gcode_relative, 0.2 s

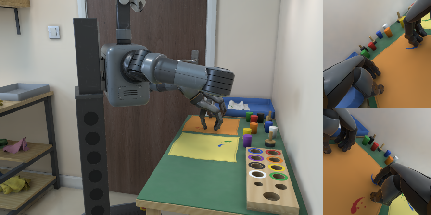R 413 -119 780, 3 -2 -100, 92 -39 4, 28, tips 17 25 124, 25 69 125, 6 69 125, -15 70 121. L 507 27 780, 2 -1 -100, -82 57 -2, 27, tips 17 -25 123, 26 -69 125, 6 -69 124, -15 -69 121. Base. Camera -150 -1302 1220, 26 93 -26, 96 -27 -1

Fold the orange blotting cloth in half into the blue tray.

T1 G91 G1 X0.1 Y0.1 Z-3.7 A0.0 B0.3 C0.0 S28.1
T2 G91 G1 X0.1 Y0.2 Z-3.1 A0.0 B0.0 C0.0 S27.0
